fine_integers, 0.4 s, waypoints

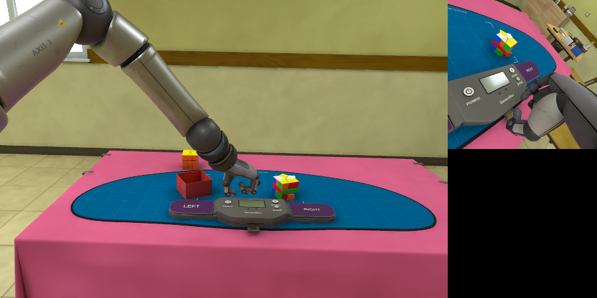R 464 -510 88, 17 3 -99, 34 -94 2, 10, tips 14 24 90, 14 56 92, 5 37 62, -9 34 55. Camera -243 -484 444, 95 2 -32, 3 -100 2
46393,-50960,8771,-30790,-5351,-2651,996,1448,2380,9009,1430,5601,9190,512,3672,6185,-853,3380,5530

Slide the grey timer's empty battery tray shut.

42148,-54117,5131,-31263,-774,-3247,966,1450,2360,9012,1412,5601,9191,510,3679,6204,-852,3385,5452
